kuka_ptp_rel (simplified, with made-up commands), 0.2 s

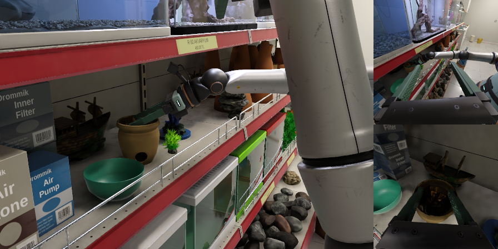R joints 85 -7 -80 30 -119 30 19, 761 69 112, 79 40 -46, 45 -89 1, 65. L joints 61 57 5 102 -62 90 -5, 394 265 385, 43 -86 -26, -87 -47 12, 80. Torso joints 244. Camera 218 785 369, 46 -84 -29, -88 -48 0

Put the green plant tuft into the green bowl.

; hold
